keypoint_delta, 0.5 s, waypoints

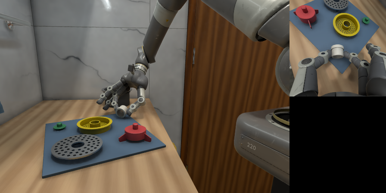R -84 218 710, -33 75 -57, -92 -12 38, 32, tips 0 -29 176, 30 94 176, 0 26 177, -30 94 176. Base. Camera 262, 0 23 97, 100 0 0

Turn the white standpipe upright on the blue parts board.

R503515507481484490507488481t500510497i500500500m500486496r500500500 B500500500
